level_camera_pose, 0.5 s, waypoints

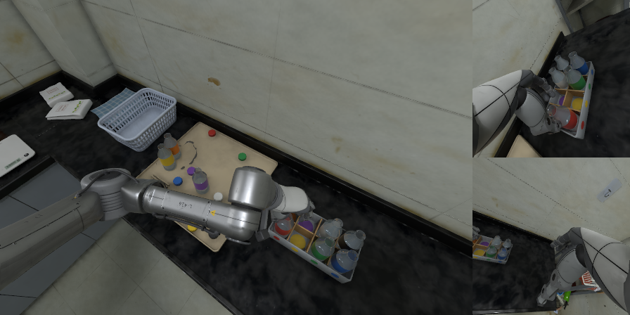R 276 264 -76, 0 100 0, 81 0 58, 104, tips 9 -10 133, 25 112 135, 7 113 135, -11 113 131. L 132 576 220, 3 100 5, -98 3 -18, 53, tips 13 -16 134, 26 -84 135, 7 -85 135, -11 -43 70. Base. Camera 1470, -2 80 60, 100 3 0
R569566231500600500581500558104t500500500i500500500m500500500r500500500 L533644305503600505402503482053t500500500i500500500m500500500r500500500 B500500500

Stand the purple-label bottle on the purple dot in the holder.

L522625312502600504403503477052t500499500m500499500
